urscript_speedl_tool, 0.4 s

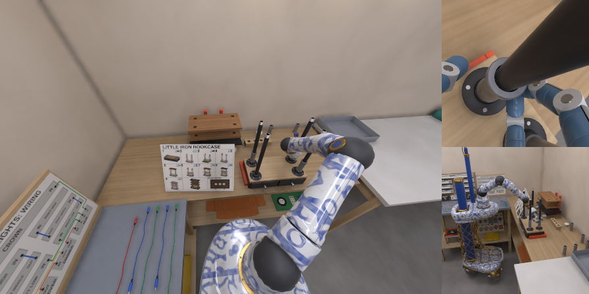R 475 685 614, 58 70 41, 57 1 -82, 33, tips 0 -57 147, 8 4 147, -7 4 147. Base. Head -6 46. Camera 1608, 0 72 70, 100 0 0

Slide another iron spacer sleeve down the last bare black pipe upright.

speedl(in_tool([0.000, 0.005, -0.031, 0.00, 0.00, 0.00]), a=5)
rq_move(198)
set_thumb([0.000, 0.007, 0.001])
set_index([0.000, 0.000, 0.000])
set_middle([0.000, 0.000, 0.000])
set_base([0.000, 0.000, 0.000])
set_head([0.00, 0.00])
